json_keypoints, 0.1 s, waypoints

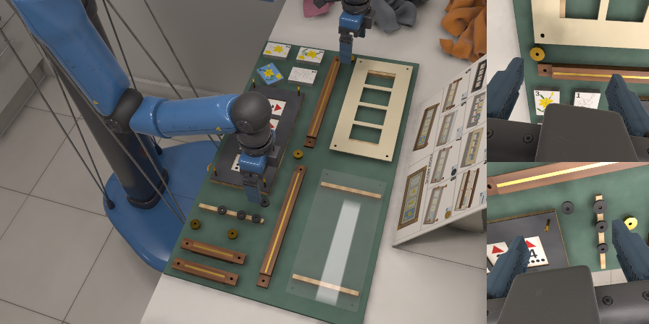R 457 -232 120, 0 0 -100, 0 -100 0, 94. L 557 217 115, 0 0 -100, -13 -99 0, 94. Base. Camera 725 -796 1074, -28 51 -82, 94 33 -11
{"right": {"points": [456.8, -232.4, 240.0, 456.7, -175.4, 120.0, 456.7, -289.4, 120.0]}, "left": {"points": [556.8, 217.1, 235.3, 549.2, 160.6, 115.3, 564.3, 273.6, 115.3]}, "base": [0.0, 0.0, 0.000]}

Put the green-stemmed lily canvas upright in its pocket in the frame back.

{"right": {"points": [456.2, -232.3, 240.2, 456.2, -175.3, 120.2, 456.2, -289.3, 120.2]}, "left": {"points": [510.3, 231.0, 218.2, 479.2, 191.8, 98.2, 541.5, 270.1, 98.2]}, "base": [0.2, 0.1, 0.000]}
